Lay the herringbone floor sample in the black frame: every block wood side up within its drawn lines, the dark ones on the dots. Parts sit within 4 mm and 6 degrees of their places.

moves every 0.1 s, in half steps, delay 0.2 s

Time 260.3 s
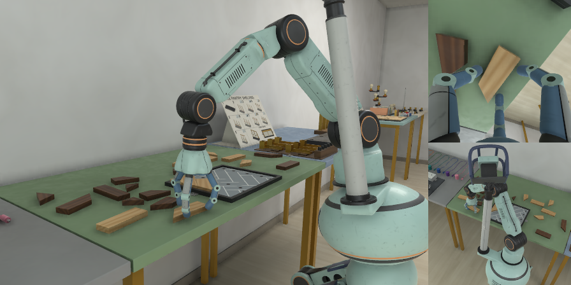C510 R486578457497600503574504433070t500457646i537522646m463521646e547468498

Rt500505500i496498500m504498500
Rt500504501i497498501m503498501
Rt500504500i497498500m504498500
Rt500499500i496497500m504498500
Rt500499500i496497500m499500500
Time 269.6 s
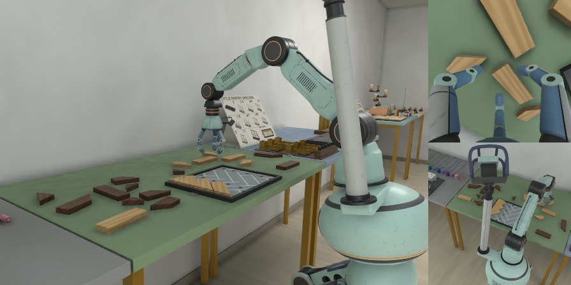C510 R498572619501600500469501405069t500458647i537522647m463521647e556474565

R497514528502514502500
R499508510
hold
hold
hold
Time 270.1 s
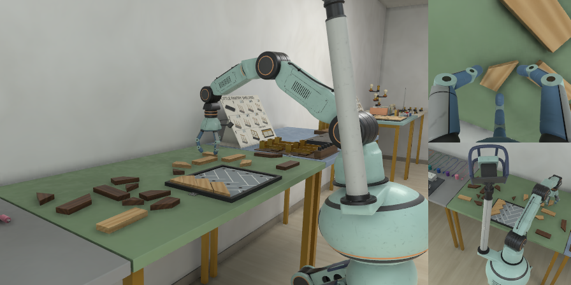C510 R497575633502600502447503415069t500458647i537522647m463521647e553484573

hold
R496504498
R494508499500502498500
R494512499
R496514498
R498514498
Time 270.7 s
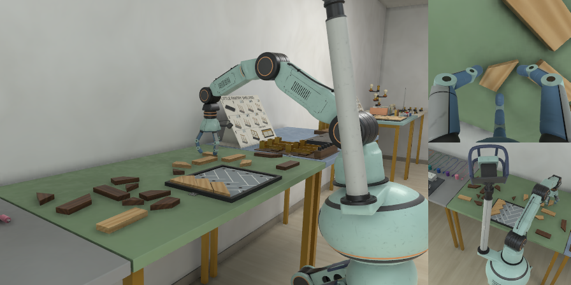C510 R496576632502600502447503416069t500458647i537522647m463521647e552485573

R500512500t500501500i499499500m501499500
R500508500t500505499i495497499m506497499
Rt500505500i496498500m504497500
Rt500505500i496498500m504497500
Rt500505500i496498500m504498500
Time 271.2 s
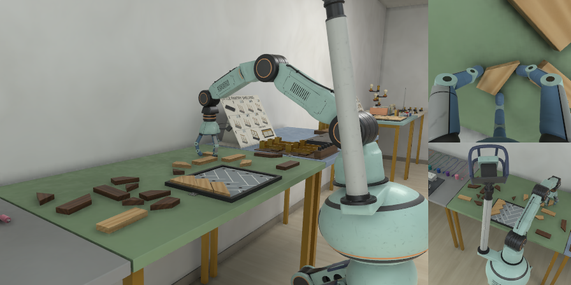C510 R496579632502600503447503416064t500460646i535520646m466520646e551486573

Rt500505500i496498500m504498500
Rt500500499i496497500m501500500
Rt500499500m499500500
Ri496497500
Ri500499500m500499500
Rt500505499i497497499m505496499
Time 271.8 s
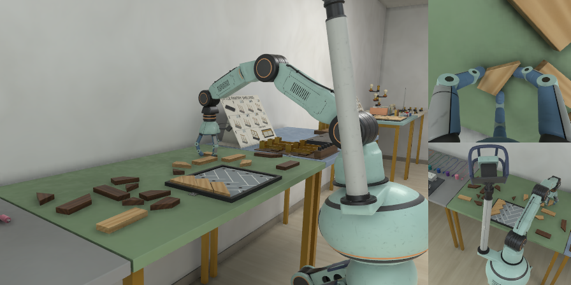C510 R496579632502600503447503416056t500462647i529518647m469519647e551486573

Rt500509498i493495498m510494498
Rt500511497i490494496m512493496
R500490500i491494497m508494497
R500478500t500511497i491493497m508493497
R501466492500502500500i494493498m505493498
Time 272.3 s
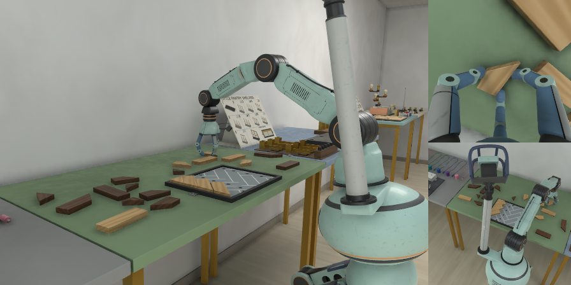C510 R496579632502600502447503416047t500464646i524517645m476517645e551486573

R504464479500504500500i496493498
R507472451500510502500i496493498m505494498
R511486420498514502500
R514492394498518500500
R517496379496522500500
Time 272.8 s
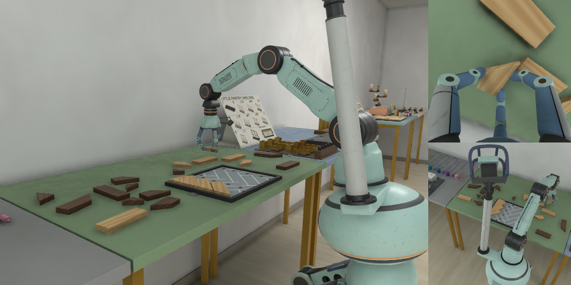C510 R497572625501600503442503419045t500464646i521516645m478516645e554479569

R516498375496524502500
R516500371496524502500
R517500369498524500500
R517500369498524500500
R516498373498522500500
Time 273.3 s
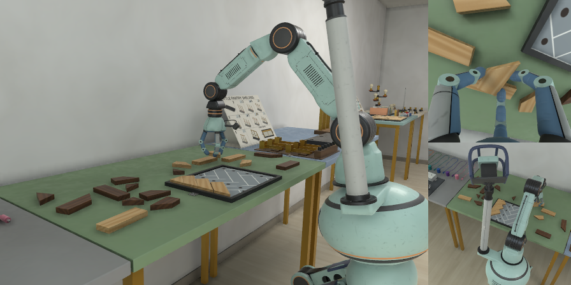C510 R501571591500600501426501432044t500464646i521516645m478516645e561463553

R516498371498524500500
R516500371496524500500
R516500371496524500500
R515500369498524500500
R516498371498522502500
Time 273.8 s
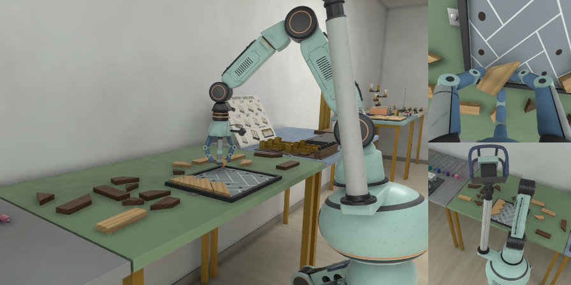C510 R506571556500600501413500451044t500464646i521516645m479516645e569453539

R516498373496522504500
R518500371495524507500
R517500369495524507500
R516500373495522507500
R513500386495520507500
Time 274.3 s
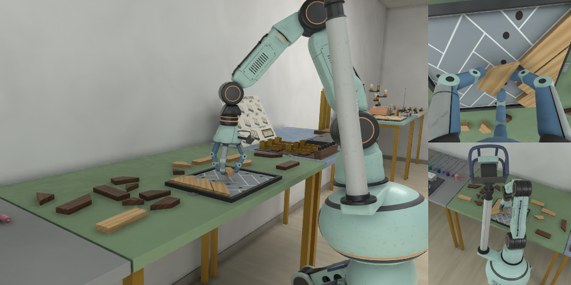C510 R510571522496600500404496471044t500464646i521516645m479516645e575449529

R511502402495518507500
R507502437496512504500
R502502468
R501502490
R500502496498500500500
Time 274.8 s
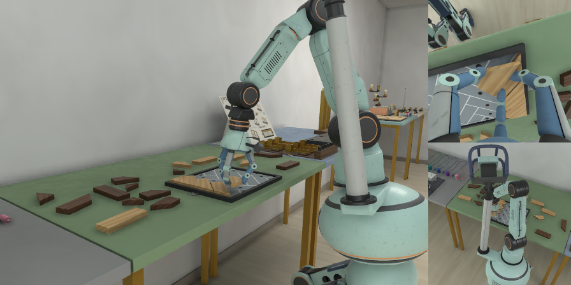C510 R514571497490600499401490486044t500464646i521516645m479516645e576448523

hold
hold
hold
R500502500
R500504500
R500508500498500500500
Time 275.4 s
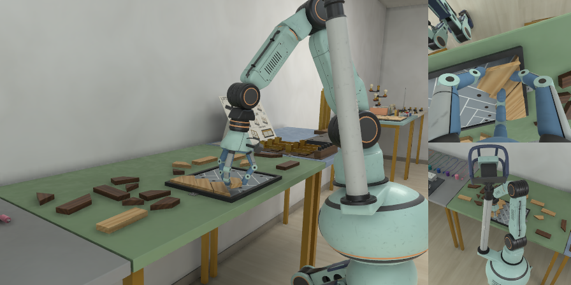C510 R514572496490600498401490486044t500464646i521516645m479516645e575448523

R500510500
R500510500
R500510500
R500510500
R500508500
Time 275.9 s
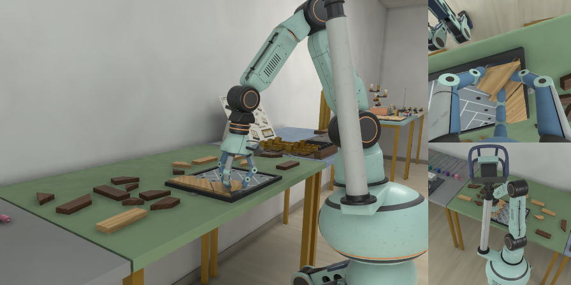C510 R514574496490599498401490486044t500464646i521516645m479516645e574448523

R500504498
R500500496
R497500494
R497500494t500508499i497495499m503495499
Rt500503500i499498500m501498500
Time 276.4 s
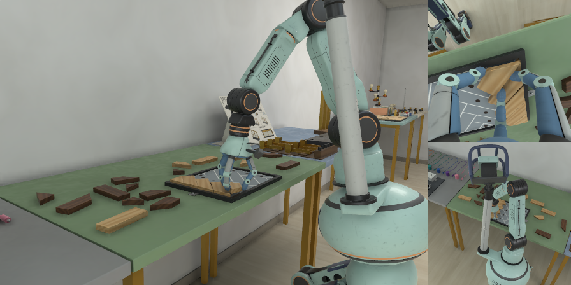C510 R514575496490599498401490486044t500464646i521516645m479516645e573449522

R500500498t500499500i501501500m499501500
Rt500497500i503502500m497502500
Rt500495499i505502500m495502500
Rt500495500i511504501m489504501
Rt500498500i510502501m490502501
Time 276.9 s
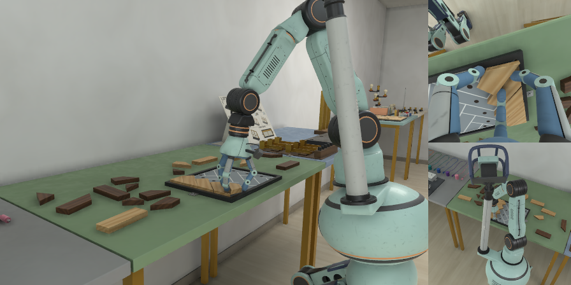C510 R513575495490599498401490486048t500461647i522517645m478517645e572449522

Rt500502500
Rm494500501
R498500500i502500501
R496500500m496501501
R496500500m497501501
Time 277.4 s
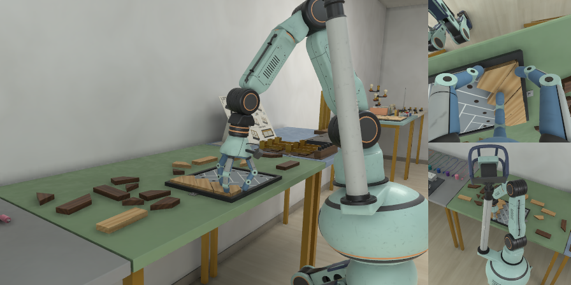C510 R513575495490599498401490486063t500460647i533520646m467520646e572449522

Rm497501501
R498500498
hold
Rm499501500
Rm500501500
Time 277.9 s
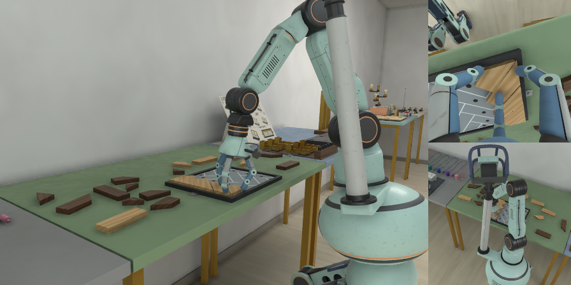C510 R512575495490599498401490486065t500460647i534520647m464520647e572449522

R500500500
R502490502m501501500
R506480501
R506474501m501500500
R502476500m501499500
R498486500
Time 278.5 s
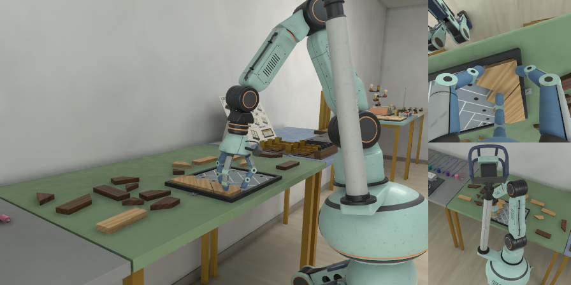C510 R513573495490599498401490486065t500460647i534520647m464521647e574448522

R500496500
hold
hold
hold
R493500509501498506500
R482500522499498512500
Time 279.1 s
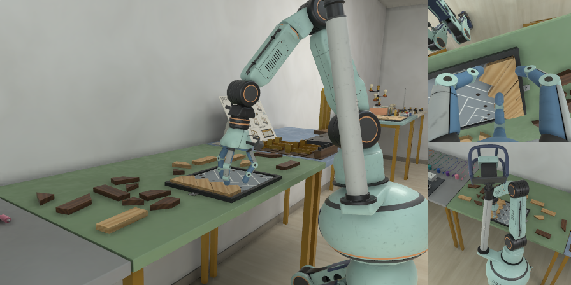C510 R513570495490599498401490486064t500460647i534520647m465520647e576448523

R468504542498500516500
R458508553498502518500
R463508546500500516500
R477508529500500514500
R491510513
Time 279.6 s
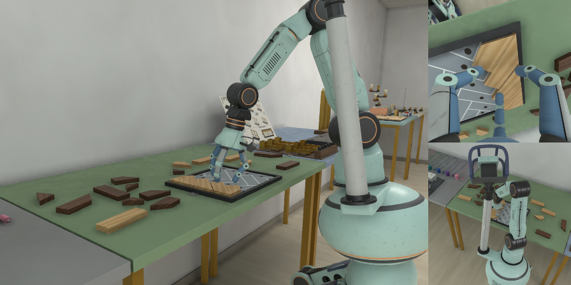C510 R506571504478597496404478486064t500460647i534520647m465520647e577447525

R498514504
R500516500
R500514500
R500510500
R500506500
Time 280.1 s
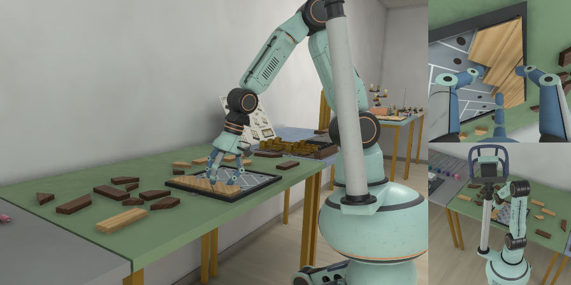C510 R503574507473596496405473486064t500460647i534520647m465520647e575448526

R500502498
R502500496
R501500494
R501500492
R501500494
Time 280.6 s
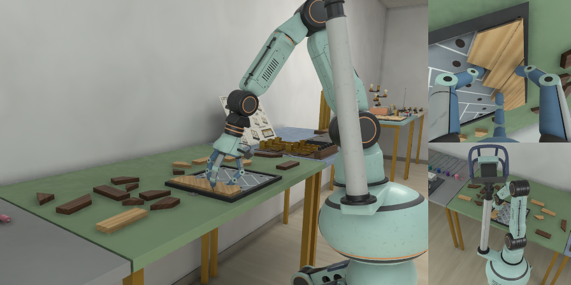C510 R504575507473596496405473486064t500460647i534520647m465520647e574449526

R502500496
hold
hold
R498498500
R498494502
R500488502
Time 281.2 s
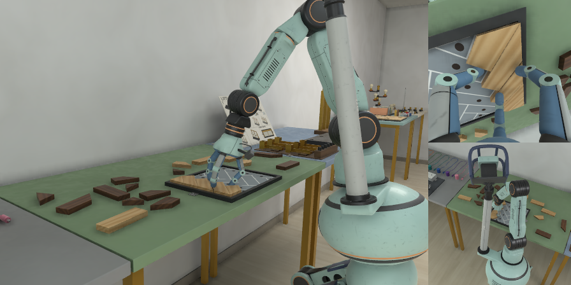C510 R504575505473596496405473486064t500460647i534520647m465520647e574449525

R500480502
R500478500
R500482500
R500490500
hold
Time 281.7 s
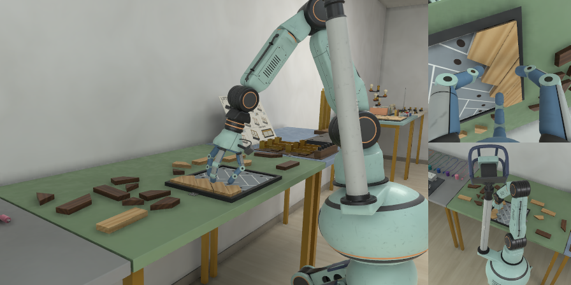C510 R504572506473596496405473486064t500460647i534520647m465520647e577448526

hold
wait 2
R494500497500504496500t500505500i495497500m505497500
R481500490499514492500
R453500475494534485500t500505500i495497500m505497500
R427502462492552479500t500505500i496497500m505497500
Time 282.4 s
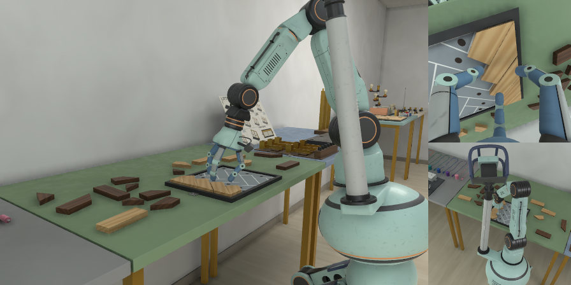C510 R503570505474597496404474487063t500461647i534520647m466520647e577447526

R404502449491568477500t500502500i497498499m503498499
R389500442494580479500t500506499i492496498m508496498
R384500439496586480500t500502499i497499499m503499499
R384500437496588484500t500505499i494497499m506497499
R384502437497586492500t500499501i503501501m498501501
